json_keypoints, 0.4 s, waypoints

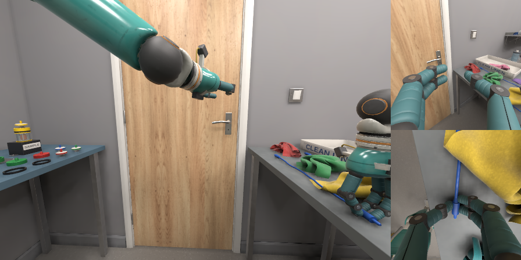R 558 -287 16, 0 0 -100, 20 -98 0, 7, tips 0 -13 144, 12 11 146, -12 11 146. L 632 49 300, 92 -37 -10, -38 -92 -7, 31, tips 0 25 145, 12 -24 147, -12 -24 147. Base. Camera 197 23 241, 96 24 -14, 24 -97 0
{"right": {"points": [558.5, -287.6, 135.6, 555.7, -274.1, 15.7, 561.1, -300.4, 15.6], "thumb": [0.0, -12.9, 144.3], "index": [11.5, 10.7, 145.7], "middle": [-11.5, 11.4, 145.7]}, "left": {"points": [521.6, 93.6, 312.2, 622.6, 25.2, 298.2, 642.1, 72.6, 301.9], "thumb": [0.0, 24.5, 145.4], "index": [11.5, -24.1, 146.7], "middle": [-11.5, -23.8, 146.6]}, "base": [0.0, 0.0, 0.000]}

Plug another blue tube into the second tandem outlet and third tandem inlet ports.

{"right": {"points": [557.9, -288.7, 140.6, 555.1, -279.0, 20.6, 559.1, -298.6, 20.6], "thumb": [0.0, 13.0, 130.3], "index": [11.5, -9.5, 136.5], "middle": [-11.5, -10.6, 135.7]}, "left": {"points": [518.3, 85.2, 307.7, 617.7, 13.2, 293.4, 640.0, 66.9, 297.6], "thumb": [0.0, 28.5, 145.4], "index": [11.5, -27.1, 146.7], "middle": [-11.5, -27.8, 146.6]}, "base": [-0.1, 0.0, 0.000]}
